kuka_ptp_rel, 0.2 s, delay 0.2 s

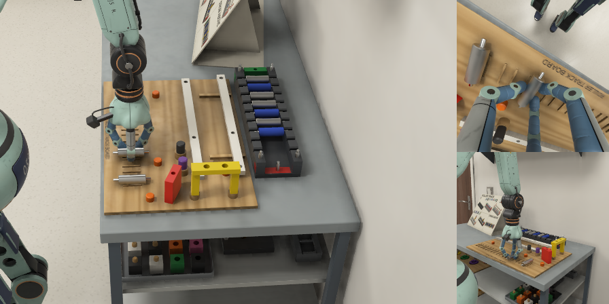R joints -2 28 136 0 12 -90, 335 13 885, 0 0 -100, -2 100 0, 20, tips 0 -21 146, 13 11 144, -13 11 145. Torso joints 320. Base. Camera 340 -1303 1951, 13 77 -63, 99 -11 6

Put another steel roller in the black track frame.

PTP_REL {A1 0.31, A2 -2.74, A3 -3.95, A4 1.36, A5 6.81, A6 -2.08}
GRIP(5.2)
